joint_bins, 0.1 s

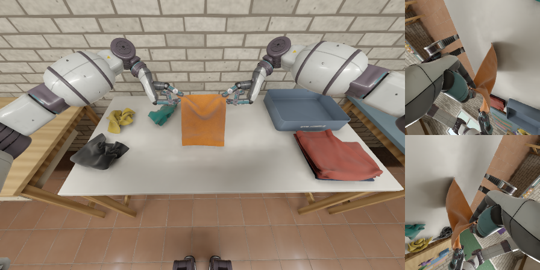R joints 95 48 -82 87 -45 85 -25, 678 -104 1091, -1 96 -27, -74 -18 -65, 0, tips 15 48 152, 25 68 154, 9 56 78. L joints 82 46 -62 90 -55 89 -15, 679 101 1091, 7 -96 -27, 76 -13 64, 0, tips 17 -47 153, 25 -67 154, 9 -56 78. Torso joints 517. Base. Head 0 52. Camera 164 0 1483, 62 0 -79, 0 -100 0

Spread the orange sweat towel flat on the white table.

127 126 128 122 137 134 135 0 128 128 128 128 128 128 128 128 128 128 127 128 124 136 130 137 0 128 128 128 128 128 128 128 128 128 128 128 128 128 128 128
